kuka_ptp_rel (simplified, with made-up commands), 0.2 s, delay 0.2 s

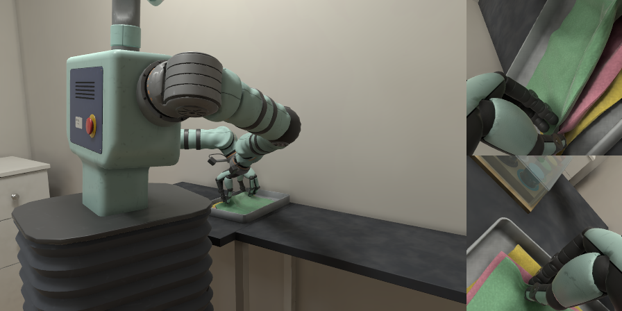R joints 79 5 -87 62 115 -47 -30, 400 183 38, 0 0 -100, -21 98 0, 0, tips 12 31 105, 15 40 105, 6 39 106. L joints 38 47 -38 86 89 -68 -29, 527 232 30, 17 16 -97, -32 94 10, 12, tips 13 -26 104, 18 -49 106, 4 -51 105. Torso joints 283. Base. Camera -342 -931 429, 56 81 -18, 82 -57 -2

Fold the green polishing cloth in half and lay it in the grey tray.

L: PTP_REL {A1 -0.45, A2 0.26, A3 0.62, A4 0.14, A5 0.87, A6 0.50, A7 -0.93}
L: GRIP(0.0)
L: SET_thumb({thumb_x 0.1, thumb_y -3.2, thumb_z 0.0})
L: SET_index({index_x 0.0, index_y 3.9, index_z -1.3})
L: SET_middle({middle_x 0.0, middle_y 3.0, middle_z 0.1})
